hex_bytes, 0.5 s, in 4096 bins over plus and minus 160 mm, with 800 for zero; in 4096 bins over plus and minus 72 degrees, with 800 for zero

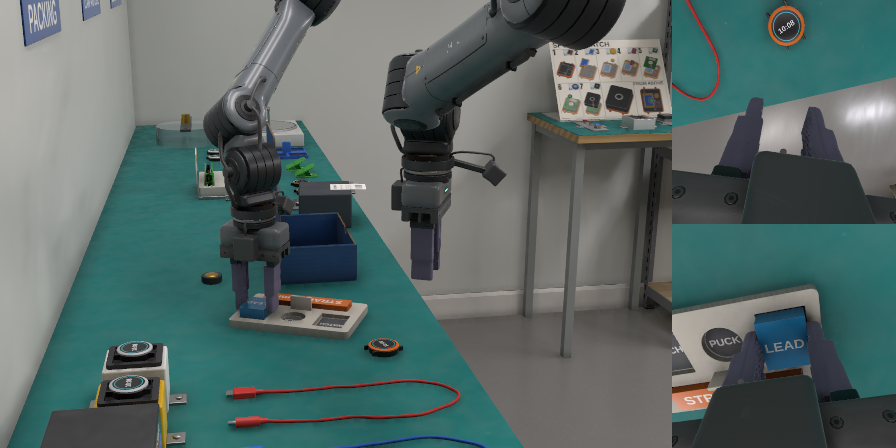R -125 489 1302, 0 100 0, -96 0 29, 39. L 119 390 1171, 0 100 0, 29 0 96, 36. Base. Camera 521, 0 27 96, 100 1 0

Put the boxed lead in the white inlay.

7FF80283B80480C8006D57FE7FC8008008008009DB800800800
